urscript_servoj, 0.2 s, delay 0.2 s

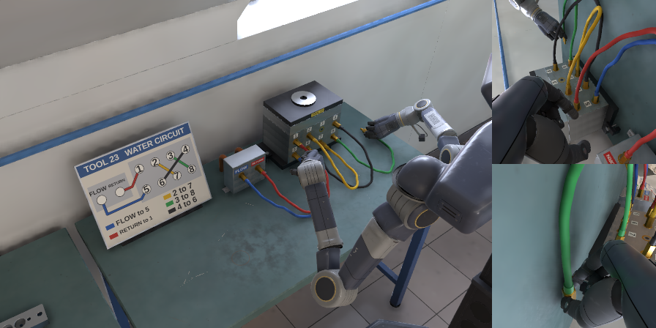R joints 23 42 10 41 52 -75 -162, 659 -316 14, 81 3 -58, -12 99 -12, 2, tips 15 34 124, 16 58 125, 6 43 70, -10 40 61, -21 39 55. L joints 72 38 -76 113 59 -61 -91, 515 179 178, 81 6 -58, 0 99 12, 18, tips 15 -23 124, 16 -70 126, 6 -43 74, -10 -40 66, -22 -39 60. Torso joints 656. Base. Camera -332 969 1220, 61 -42 -67, -57 -82 0
servoj([0.4042, 0.7312, 0.1814, 0.7159, 0.9007, -1.3086, -2.8299]) # right
rq_move(249) # right
set_thumb([0.015, 0.034, 0.124]) # right
set_index([0.016, 0.058, 0.125]) # right
set_middle([0.006, 0.043, 0.070]) # right
set_ring([-0.010, 0.040, 0.061]) # right
set_little([-0.021, 0.039, 0.055]) # right
servoj([1.2607, 0.6621, -1.3302, 1.9750, 1.0336, -1.0639, -1.5871]) # left
rq_move(207) # left
set_thumb([0.015, -0.023, 0.124]) # left
set_index([0.016, -0.070, 0.126]) # left
set_middle([0.006, -0.043, 0.074]) # left
set_ring([-0.010, -0.040, 0.066]) # left
set_little([-0.022, -0.039, 0.060]) # left
set_torso([0.656])
set_base([0.000, 0.000, 0.0000])

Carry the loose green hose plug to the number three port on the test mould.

servoj([0.3766, 0.6944, 0.1657, 0.9479, 0.8765, -1.4005, -2.6523]) # right
rq_move(255) # right
set_thumb([0.017, 0.050, 0.118]) # right
set_index([0.019, 0.041, 0.119]) # right
set_middle([0.006, 0.043, 0.066]) # right
set_ring([-0.010, 0.040, 0.058]) # right
set_little([-0.021, 0.040, 0.052]) # right
servoj([1.2624, 0.6615, -1.3307, 1.9768, 1.0336, -1.0645, -1.5872]) # left
rq_move(206) # left
set_thumb([0.015, -0.024, 0.124]) # left
set_index([0.016, -0.070, 0.125]) # left
set_middle([0.006, -0.044, 0.074]) # left
set_little([-0.021, -0.039, 0.060]) # left
set_base([0.000, 0.000, -0.0002])
